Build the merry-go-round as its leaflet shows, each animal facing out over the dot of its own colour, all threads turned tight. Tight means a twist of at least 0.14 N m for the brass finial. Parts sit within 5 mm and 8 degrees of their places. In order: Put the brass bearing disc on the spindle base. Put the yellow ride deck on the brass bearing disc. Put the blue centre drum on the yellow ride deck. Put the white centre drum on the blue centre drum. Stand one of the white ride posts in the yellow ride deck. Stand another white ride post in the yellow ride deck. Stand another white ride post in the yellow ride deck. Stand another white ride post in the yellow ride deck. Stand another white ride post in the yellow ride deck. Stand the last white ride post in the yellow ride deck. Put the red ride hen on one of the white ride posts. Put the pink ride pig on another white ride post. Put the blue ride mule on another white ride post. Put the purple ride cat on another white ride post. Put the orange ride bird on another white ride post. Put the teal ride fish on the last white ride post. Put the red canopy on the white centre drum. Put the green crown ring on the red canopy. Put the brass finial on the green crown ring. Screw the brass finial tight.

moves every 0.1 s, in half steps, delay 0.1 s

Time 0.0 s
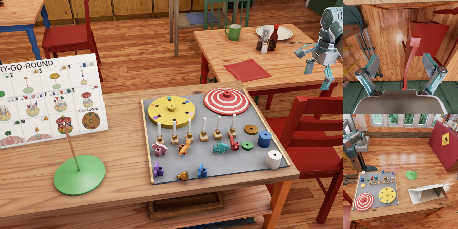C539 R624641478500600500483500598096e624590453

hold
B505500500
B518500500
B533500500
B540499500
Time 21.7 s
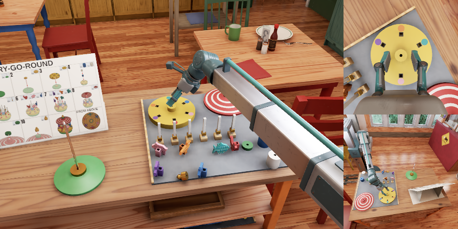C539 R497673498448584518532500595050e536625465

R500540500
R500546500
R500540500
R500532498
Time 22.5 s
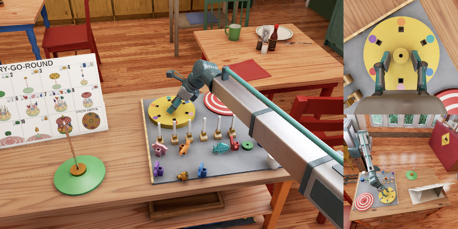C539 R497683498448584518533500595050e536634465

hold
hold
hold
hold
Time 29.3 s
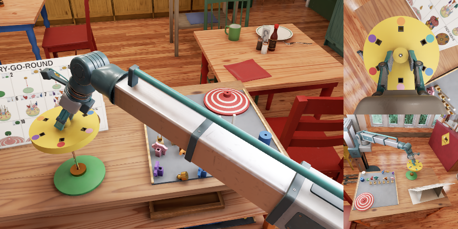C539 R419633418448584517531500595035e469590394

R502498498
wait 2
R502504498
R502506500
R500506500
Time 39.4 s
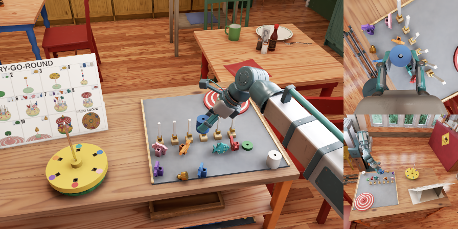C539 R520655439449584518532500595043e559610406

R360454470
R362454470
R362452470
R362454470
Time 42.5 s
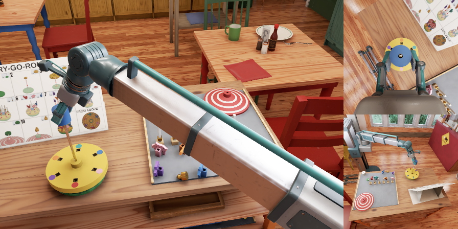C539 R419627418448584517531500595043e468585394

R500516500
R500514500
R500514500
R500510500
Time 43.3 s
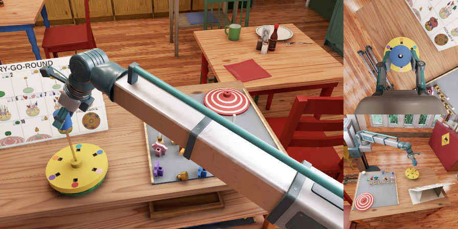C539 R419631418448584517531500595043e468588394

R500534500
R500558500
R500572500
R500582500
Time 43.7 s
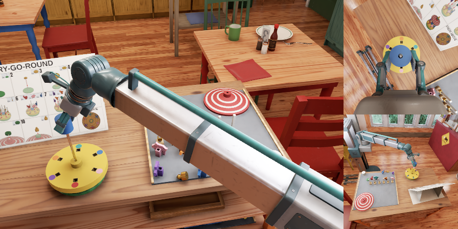C539 R419637418448584517531500595043e468592394

R500586500
R500590500
R500588500
R500588500
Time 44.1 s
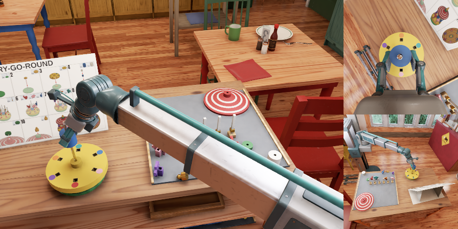C539 R419651418448584517531500595043e469604394

R500584500
R500574500
R500560500
R500542500
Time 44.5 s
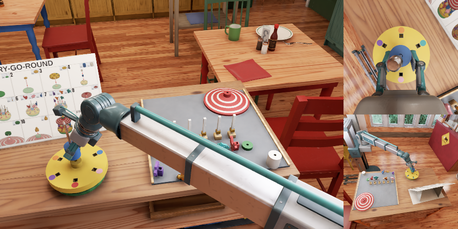C539 R419664418448584517531500595043e469616394

R500528500
R500516500
hold
hold
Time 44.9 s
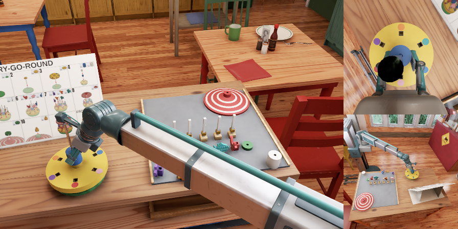C539 R419669418448584517531500595043e469622394

R500502500500500500513
hold
hold
hold
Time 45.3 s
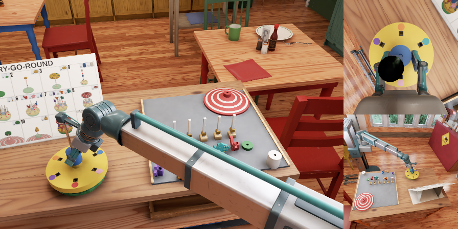C539 R419669418448584517531500595055e469622394

R504496498
R516488495
R535476488
R563462485500502498500
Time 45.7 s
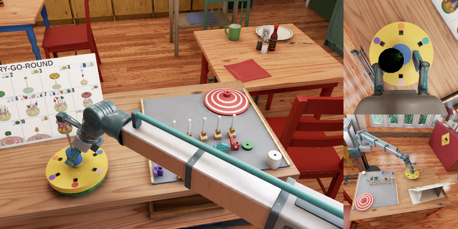C539 R420668418448584517531500595056e469621394

R590456482
R615468490498502494500
R632484500497504490500
R640500508495504486500
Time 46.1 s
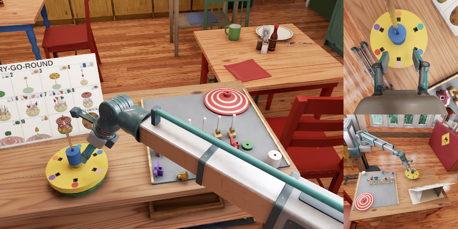C539 R435662415450585517532500595056e481616390

R643508512495506486500
R643510512493506485500
R645510513493506483500
R645510513493506483500
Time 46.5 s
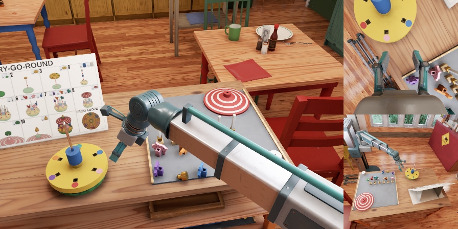C539 R458663417457589516535500594056e499614391

R645510513495506484500
R645510515495506484500
R645510515495506484500
R643510512495506486500
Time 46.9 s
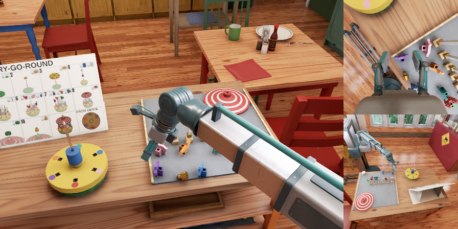C539 R482665419465593514538500593056e516614392

R643510512493506485500
R643510512493506485500
R645510515493506483500
R645510513493506483500
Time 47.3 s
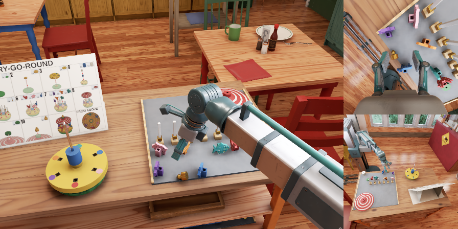C539 R506666421473596512541501591056e534614394

R645510513493506483500
R645510513493506485500
R643510512493506485500
R643510512493506485500
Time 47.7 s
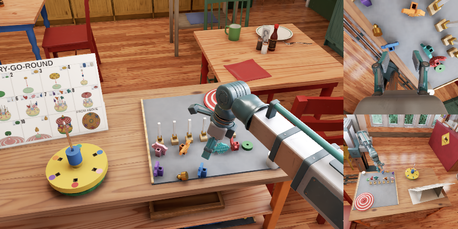C539 R529668423481598508544501590056e550614396

R643508512493506483500
R645508515493506483500
R645510513493506483500
R643510512493506485500
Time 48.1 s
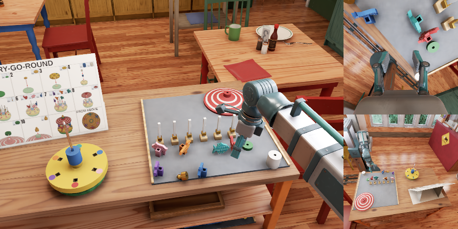C539 R553669425490599505547500588056e566615398

R639510512493506485500
R626508511493504487500
R606510510495504488500
R574516507
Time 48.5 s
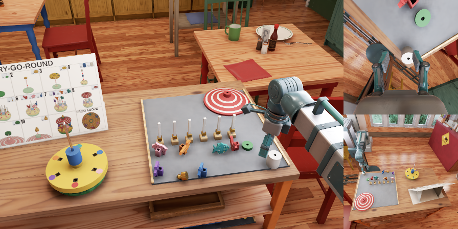C539 R575671426497600501549501587056e582616401

R544524505498502494500
R520520503
R508512501
R502504500
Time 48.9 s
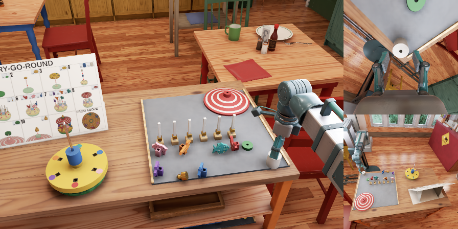C539 R583674427500600500550500586056e588618403

hold
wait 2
R500510500
R500522498
R500534498
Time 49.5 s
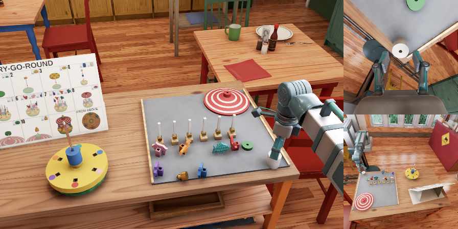C539 R583675427500600500550500586056e588619403

R500538500
R500534500
R500526500
hold
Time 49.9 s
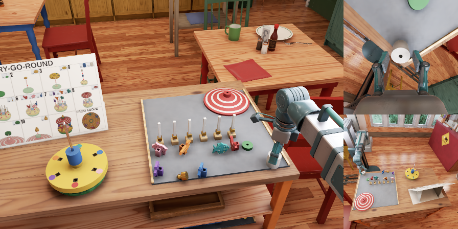C539 R583681427500600500550500586056e588623402

hold
R500502500
R500500500500500500477
hold
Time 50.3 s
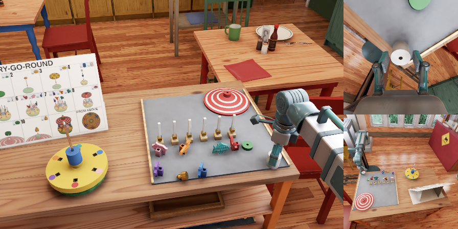C539 R583682427500600500550500586056e588625402

hold
hold
hold
hold
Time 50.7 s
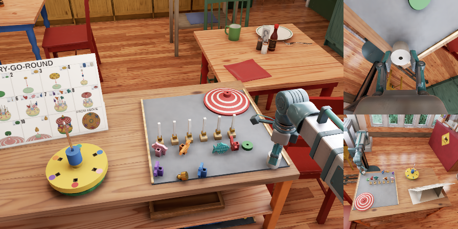C539 R583682427500600500550500586042e588625402

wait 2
R498480500
R496456500
R482422499
R464404497
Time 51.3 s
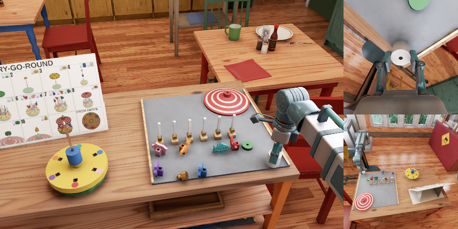C539 R583680427500600500550500586042e588623402

R430404497
R400418495
R374436493
R360450492
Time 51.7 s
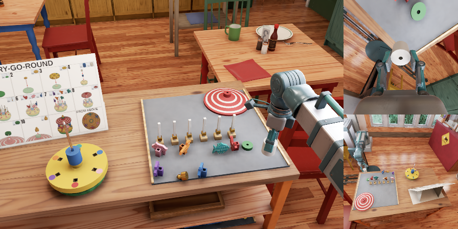C539 R574665427500600500551500586042e580611402

R356456492500502502500
R356458492
R356458492
R356460492
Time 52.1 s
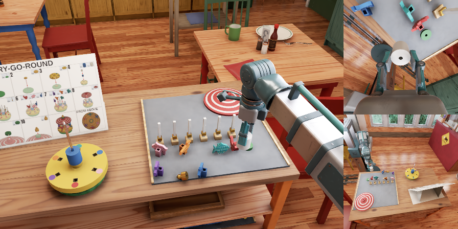C539 R551657425500600500551500586042e561604403

R356458492500502500500
R356460492
R356460492
R356460492
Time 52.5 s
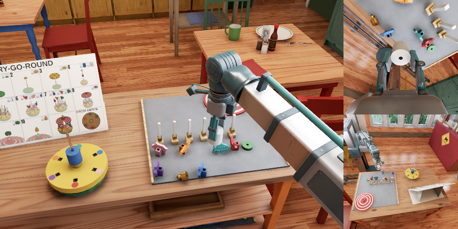C539 R528650424501600500552499586042e540598403

R356458492498502502500
R356458492
R356458492
R356458492
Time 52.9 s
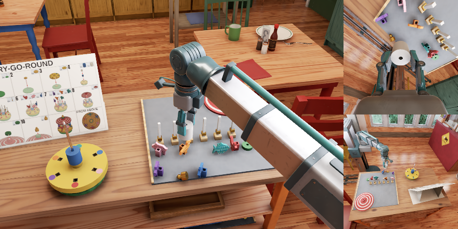C539 R504643423501600500553500585042e519592404

R356458490
R356458490
R356458492500502502500
R356458492
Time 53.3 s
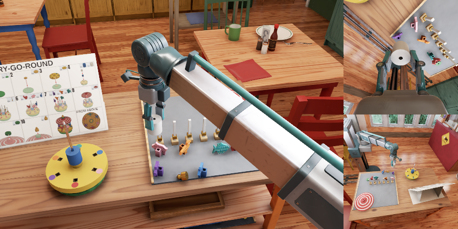C539 R481636422500600500553500585042e498585405

R356460492
R356460492500502500500
R358460492
R358458492
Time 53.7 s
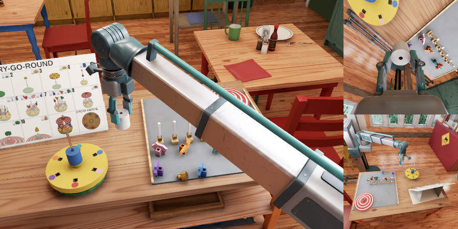C539 R457630421500600500554500584042e476579405

R358458492
R360460492
R374464491500502502500
R394472494
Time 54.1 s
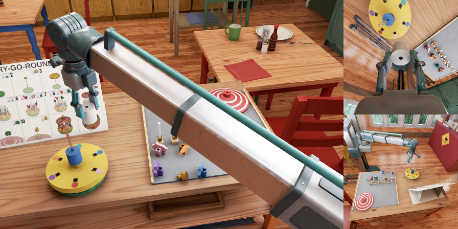C539 R434623420501600500554500584042e453572406

R426490495
R454506497
R478514498
hold
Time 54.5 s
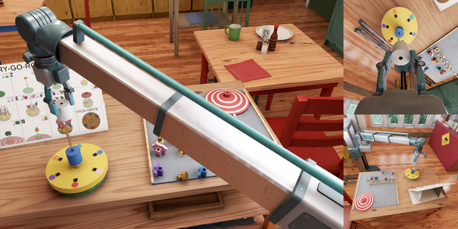C539 R419620419500600500555500584042e440570406

hold
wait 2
R500502500
R498506498
R498512496
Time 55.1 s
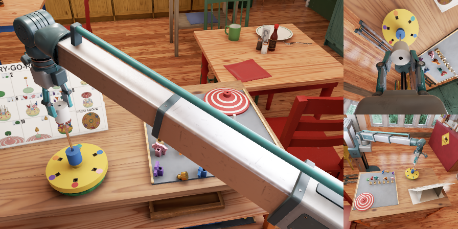C539 R418622419500600500555500584042e439571406

R498514496
R500514498
R500514498
R500514500
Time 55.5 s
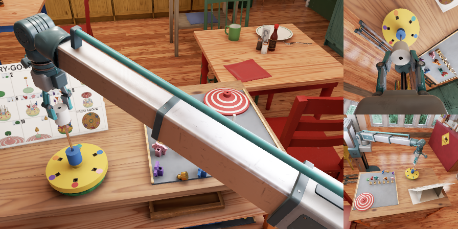C539 R418624418500600500555500584042e439573405

R500516500
R500514500
R500514500
R500512500
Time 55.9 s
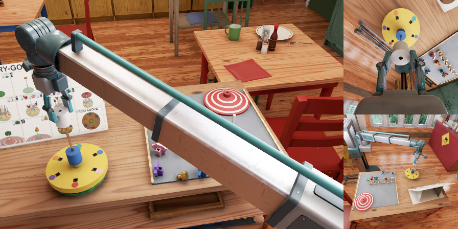C539 R418626418500600500555500584042e439575405

hold
hold
hold
R500518500
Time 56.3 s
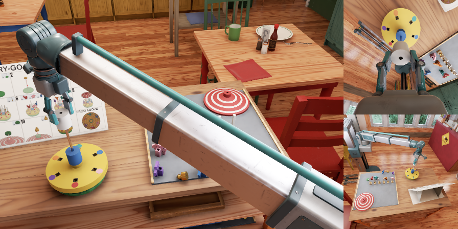C539 R418628418500600500555500584042e439576405

R500538500
R500564500
R500582500
R500590500
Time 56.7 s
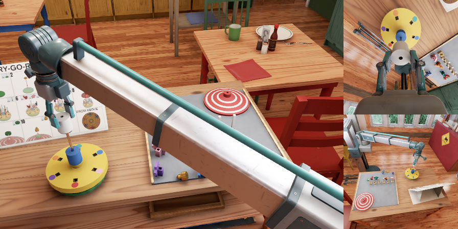C539 R418632418500600500555500584042e439581405

R500592500
R500584500
R500570500
R500550500
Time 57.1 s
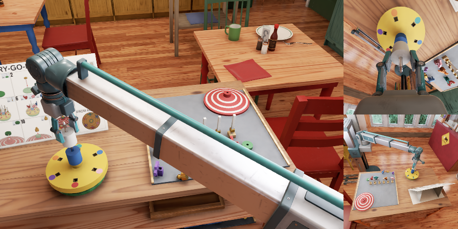C539 R418647418500600500555500584042e439594405

R500532500
R500518500
hold
hold
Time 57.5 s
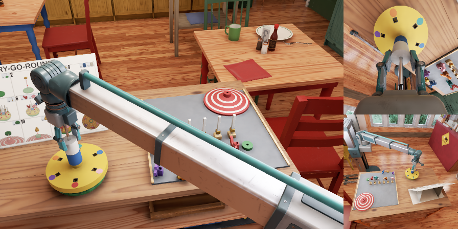C539 R418654418500600500555500584042e439600405

hold
R500502500500500500514
hold
hold
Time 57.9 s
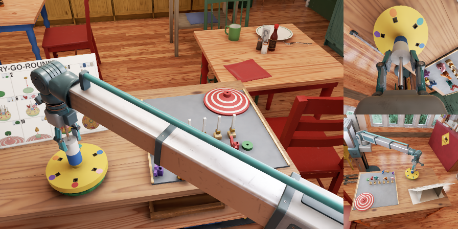C539 R418654418500600500555500584044e439600405

hold
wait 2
R506492494
R519476487
R539460481500502500500
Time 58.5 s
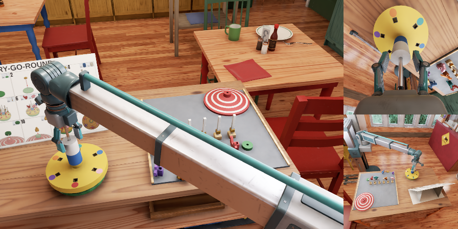C539 R418654418500600500555500584056e439600405

R562448480500506500500
R581456496500514500494
R593476523500524500500
R603500550500536500488
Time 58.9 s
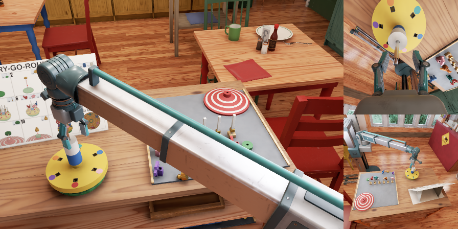C539 R426647415500600500557500582056e447594402

R611518570500544498500
R619526579500548498494
R622526583500550500500
R622528583500550500493
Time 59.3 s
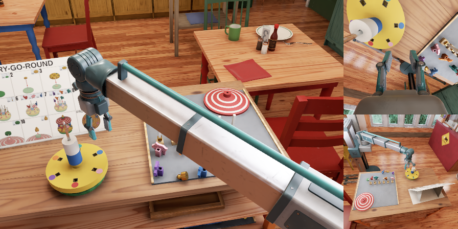C539 R444648425500600500574500567039e463595409

R622526583500550500500
R622526583500550500494
R622526583500550500500
R615526578500548500495
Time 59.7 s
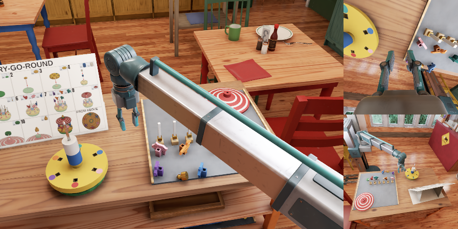C539 R464653438500600500590500544027e482599421

R601524569500542498500
R578524554500532498500
R552528536502522498500
R527526518
